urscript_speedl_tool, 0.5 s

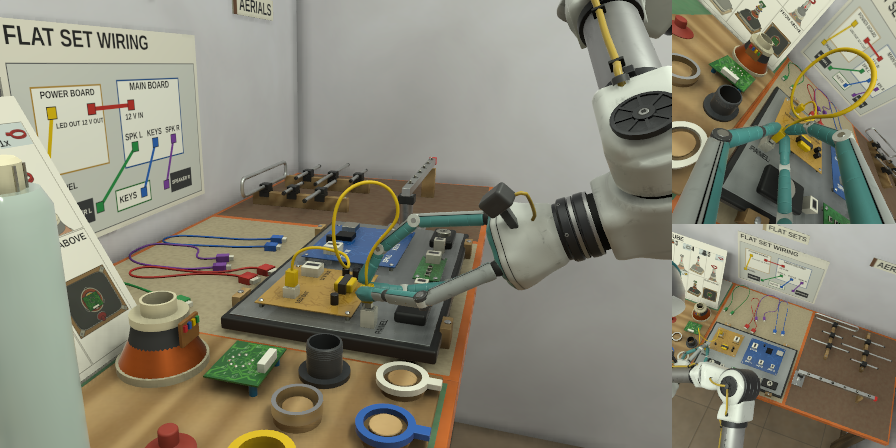R 40 232 540, -83 42 36, 28 -24 93, 6, tips 0 -11 202, 6 4 200, -8 5 200. Base. Camera 1042, 0 29 96, 100 -1 0

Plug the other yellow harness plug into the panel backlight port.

speedl(in_tool([-0.003, -0.001, 0.000, 0.00, 0.00, 0.00]), a=5)
rq_move(245)
set_thumb([0.000, 0.000, 0.000])
set_index([0.000, 0.000, 0.000])
set_middle([0.000, 0.000, 0.000])
set_base([0.000, 0.000, 0.000])
